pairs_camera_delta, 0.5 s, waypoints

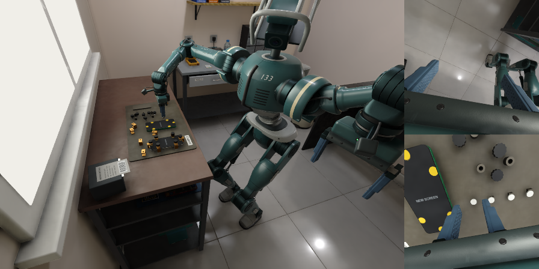R -228 -126 1112, -4 78 62, -33 -60 73, 37. L 315 89 440, -4 78 62, -54 -54 64, 110. Base. Camera 649, 4 -78 -62

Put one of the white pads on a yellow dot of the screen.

R: position x=+0 y=+0 z=+5 grip=-16 | L: position x=+0 y=+0 z=+0 | base forward=+0 left=+0 turn_left=+0.0
